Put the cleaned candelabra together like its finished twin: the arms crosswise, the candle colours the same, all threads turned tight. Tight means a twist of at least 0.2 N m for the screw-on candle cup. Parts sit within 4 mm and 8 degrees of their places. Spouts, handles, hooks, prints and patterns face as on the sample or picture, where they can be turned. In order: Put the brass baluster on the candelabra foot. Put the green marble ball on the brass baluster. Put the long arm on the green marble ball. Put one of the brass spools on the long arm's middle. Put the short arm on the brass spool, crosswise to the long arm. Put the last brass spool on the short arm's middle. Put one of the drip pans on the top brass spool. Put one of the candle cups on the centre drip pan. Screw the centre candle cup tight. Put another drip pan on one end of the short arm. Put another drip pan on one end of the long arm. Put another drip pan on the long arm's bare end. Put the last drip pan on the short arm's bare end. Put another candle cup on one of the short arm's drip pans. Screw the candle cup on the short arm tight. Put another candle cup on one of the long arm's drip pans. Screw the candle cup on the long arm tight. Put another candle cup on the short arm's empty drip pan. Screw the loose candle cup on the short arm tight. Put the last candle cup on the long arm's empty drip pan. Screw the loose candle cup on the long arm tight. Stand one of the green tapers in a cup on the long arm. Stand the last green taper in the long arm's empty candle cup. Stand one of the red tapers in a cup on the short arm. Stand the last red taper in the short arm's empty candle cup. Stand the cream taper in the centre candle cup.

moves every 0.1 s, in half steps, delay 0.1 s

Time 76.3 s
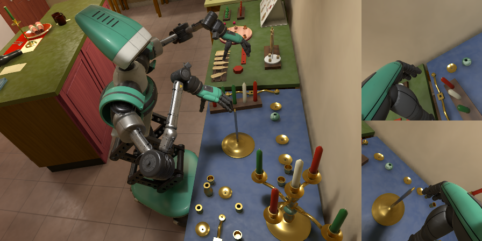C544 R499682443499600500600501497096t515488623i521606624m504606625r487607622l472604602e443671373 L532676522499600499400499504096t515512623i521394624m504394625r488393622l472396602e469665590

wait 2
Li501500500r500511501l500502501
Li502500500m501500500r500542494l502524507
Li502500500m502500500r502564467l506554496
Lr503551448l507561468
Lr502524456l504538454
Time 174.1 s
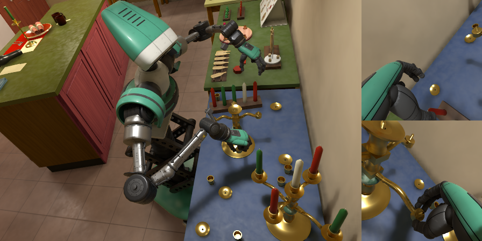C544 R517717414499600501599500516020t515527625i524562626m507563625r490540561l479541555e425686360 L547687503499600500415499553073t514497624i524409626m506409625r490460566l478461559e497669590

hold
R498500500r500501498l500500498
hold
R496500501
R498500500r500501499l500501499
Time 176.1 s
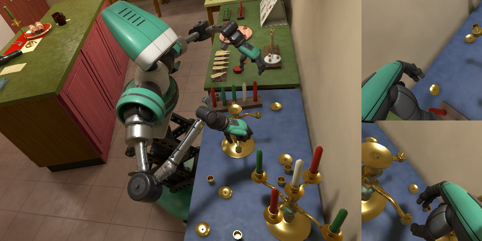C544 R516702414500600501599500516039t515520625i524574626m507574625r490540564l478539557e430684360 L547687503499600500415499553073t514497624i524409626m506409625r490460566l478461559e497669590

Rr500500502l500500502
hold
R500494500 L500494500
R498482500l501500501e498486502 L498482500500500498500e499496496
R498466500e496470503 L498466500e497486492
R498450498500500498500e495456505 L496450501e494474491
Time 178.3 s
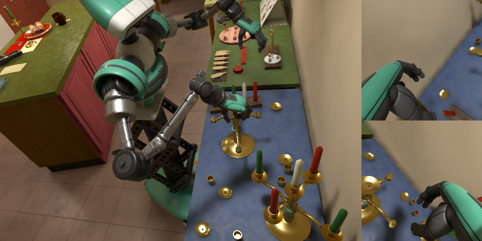C544 R516671414499600501599501516038t515520625i524574626m507574625r490540566l479539560e428655364 L547657503500600500415500553073t514497624i524409626m506409625r490460566l478461559e493648583

hold
R482494481500498500500t500496500i499503500m500504500
R467494465500496500500
R465502462500494500500
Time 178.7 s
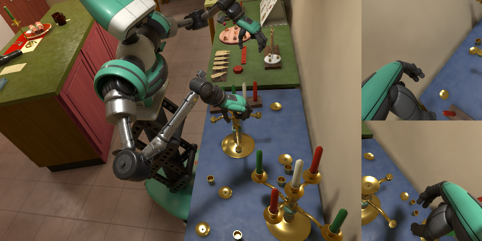C544 R516671413499600501599501516040t515520625i524574626m507574625r490540566l479539560e427655363 L547656503500600500415500553073t514497624i524409626m506409625r490460566l478461559e494648583

R470514469500494500500
R477520474500496500500e442430484
R479520475500496500500e445420488
R480518481500494500500e454450494
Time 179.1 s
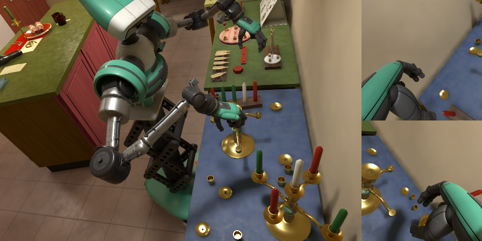C544 R509673405499600502598500520046t515516625i523577626m507578625r490540566l479539560e413644359 L547656503500600500415500553073t514497624i524409626m506409625r490460566l478461559e494648583

R476524478500494500500e461524507
R467538463500494500500e456600526
R460548446500494500500e442624541
R456558435500492500500e436606550
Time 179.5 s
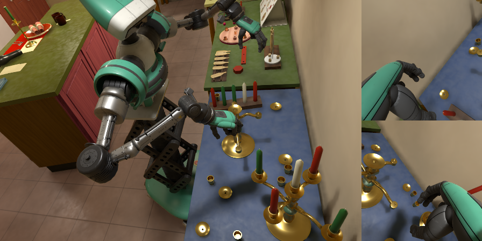C544 R504678400500600502597500523046t515516625i523577626m507578625r490540566l479539560e404646361 L547656503500600500415500553073t514497624i524409626m506409625r490460566l478461559e493648583

R454568427498492500500e434578551
R459574420498490500500
R469578418498490500500
R482576414500490500500
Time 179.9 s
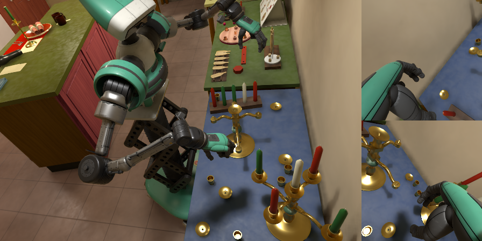C544 R495691386500600501596499528046t515516625i523577626m507578625r490540566l479539560e392664371 L547656503500600500415500553073t514497624i524409626m506409625r490460566l478461559e494648583

R494576412500490500500
R504576410498490500500
R514574410498490500500
R522572411498490500500
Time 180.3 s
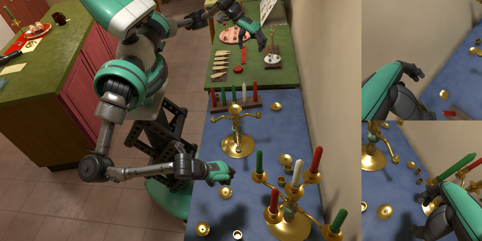C544 R492707369500600502594499535046t515516625i523577626m507578625r490540566l479539560e390667374 L547656503500600500415500553073t514497624i524409626m506409625r490460566l478461559e494648583

R529570411500490500500
R531572411500490498500
R531574411498490498500
R526576422498492498500
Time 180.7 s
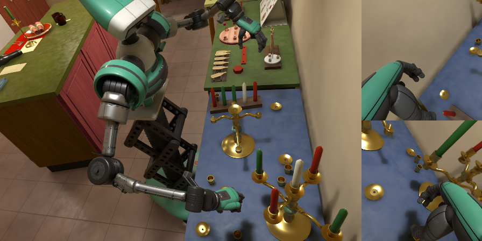C544 R497722351499600502591500542046t515516625i523577626m507578625r490540566l479539560e401667370 L547656503500600500415500553073t514497624i524409626m506409625r490460566l478461559e494648583

R523576435498492498500
R515558459
R507530482
hold
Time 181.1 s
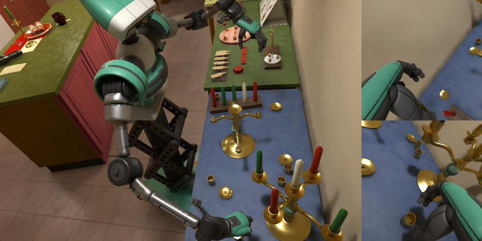C544 R501737338500600502588499548046t515516625i523577626m507578625r490540566l479539560e417671371 L547656503500600500415500553073t514497624i524409626m506409625r490460566l478461559e494648583

hold
R500498500500500500500
R500498500
hold
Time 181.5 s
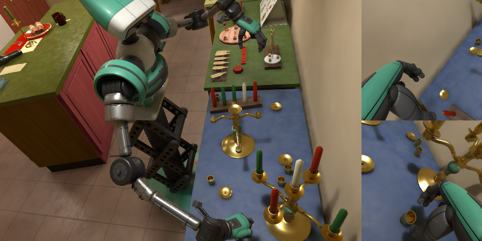C544 R501738338500600501588500548046t515516625i523577626m507578625r490540566l479539560e417671371 L547656503500600500415500553073t514497624i524409626m506409625r490460566l478461559e494648583

hold
Re506514511
Re512526520
R500500500e515532526
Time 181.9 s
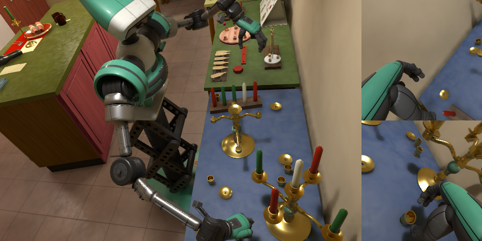C544 R502738338500600501588500548046t515516625i523577626m507578625r490540566l479539560e418672372 L547656503500600500415500553073t514497624i524409626m506409625r490460566l478461559e494648583

Re514528524
hold
R500498500
hold
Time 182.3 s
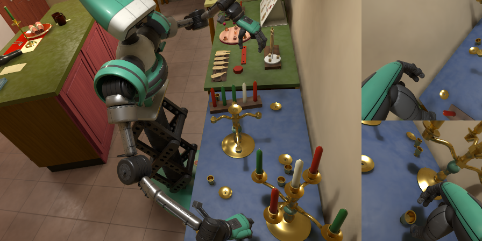C544 R502738338500600502588499548046t515516625i523577626m507578625r490540566l479539560e420677376 L547656503500600500415500553073t514497624i524409626m506409625r490460566l478461559e494648583

hold
hold
R496522503t500507500i500494500m500495500
R495544505498500502500
R495554505i500494500m500495500
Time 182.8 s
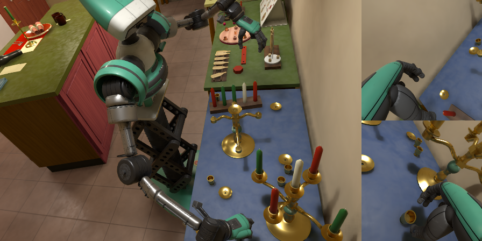C544 R501739338500600501588500548044t515517625i523576626m507577625r490540566l479539560e420677376 L547656503500600500415500553073t514497624i524409626m506409625r490460566l478461559e494648583

R498544502t500505500i500494500m500495500
R500526500t500505500i500494500m500495500
Ri500494500m500495500
R500500500t500502500i500493500m500495500
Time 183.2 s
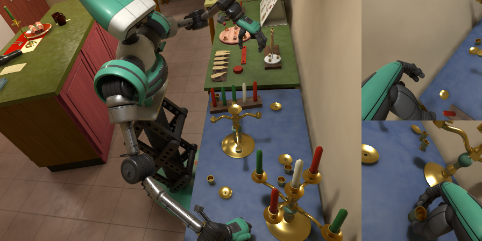C544 R501748339499600501588501548028t515525625i523567626m507570625r490540566l479539560e423679378 L547656503500600500415500553073t514497624i524409626m506409625r490460566l478461559e494648583

Rt500500499i500498500m500495500
Rt500503499i500497499m500499500
Rt501510498i500496498m500499499r500500499l500500499
Rt502516497i499494498m499497498r500500497l500500497
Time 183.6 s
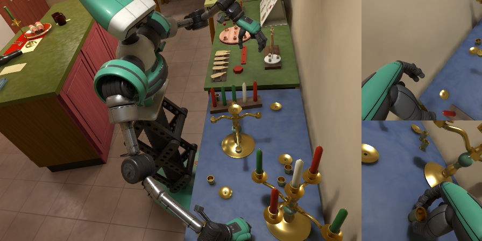C544 R501748339499600501588501548026t515524625i524564626m507565626r490540566l479539560e423679378 L547656503500600500415500553073t514497624i524409626m506409625r490460566l478461559e494648583

Rt502518496i499492498m499494498
Rt502516496r500500497
R500488502500498500500i499491498m500494498r500500497l501500498
R500472502500494500500l501501498
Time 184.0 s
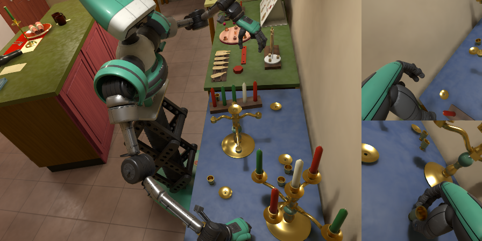C544 R501748339499600501588501548023t515527624i524565626m506566625r490540563l479539557e423679378 L547656503500600500415500553073t514497624i524409626m506409625r490460566l478461559e494648583

R497450507500484500500i498490497r500500497l501501498
R493430518500472500500r500500497l500500498
R490420534500464500500
R489422549500462500500r499501498l500500498
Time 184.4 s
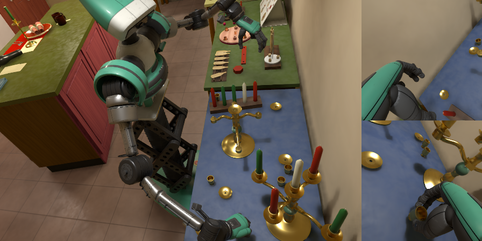C544 R500740340499600500582501557023t515527624i524564626m506566625r491540559l479540554e421677376 L547656503500600500415500553073t514497624i524409626m506409625r490460566l478461559e494648583

R486430559500460502500
R484436568500460502500
R481442575502458502500r500501499l500501499
R480448579502460500500
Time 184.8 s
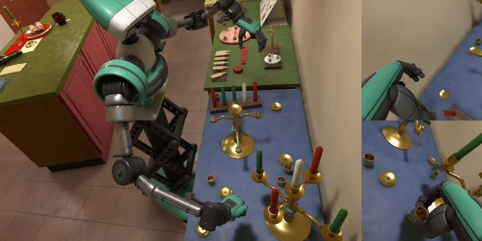C544 R498725351499600500564501576023t515527624i524564626m506566625r490541558l479540552e416675374 L547656503500600500415500553073t514497624i524409626m506409625r490460566l478461559e494648583

R478452581502460500500
R479456583502460502500r500501499l500501499
R481458585502458502500
R485462586502460502500e499492494
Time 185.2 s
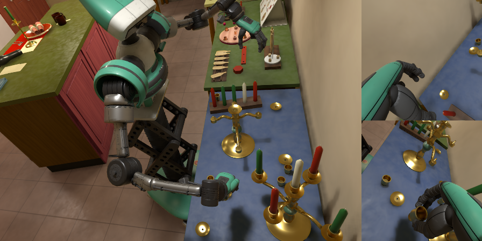C544 R494715367499600500541500591023t515527624i524564626m506566625r490542557l478541552e412675374 L547656503500600500415500553073t514497624i524409626m506409625r490460566l478461559e494648583

R489460585502460500500e504482487
R493460587502460502500e511470480
R497458586502460502500e521470480
R501458585502460500500e533472480
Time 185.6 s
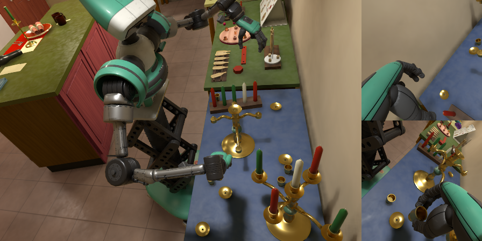C544 R492707384499600500514500599023t515527624i524564626m506566625r490542556l478542551e413671372 L547656503500600500415500553073t514497624i524409626m506409625r490460566l478461559e494648583

R507458584502460500500e544476484
R511458585502460500500e555476490
R517458584502460502500e569480498
R523458583502460500500e576480502
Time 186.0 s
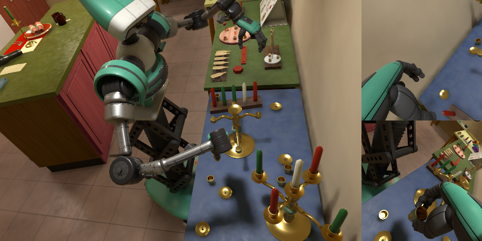C544 R494699401499600500486500599023t515527624i524564626m506566625r490542556l478542551e421666368 L547656503500600500415500553073t514497624i524409626m506409625r490460566l478461559e494648583

R526460579502462500500e585478507
R532458577502462500500e588472513
R536460577502462502500e593470520
R540458576502460500500e596462527
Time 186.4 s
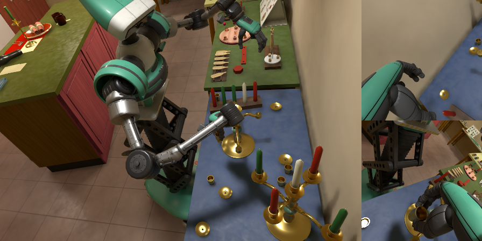C544 R499691417499600500460499592023t515527624i524564626m506566625r490542556l478542551e437662369 L547656503500600500415500553073t514497624i524409626m506409625r490460566l478461559e494648583

R542460574502460500500e596456533
R542460576502460500500e593450540
R542462576502462500500e590444547
R545464577502462498500e585438554
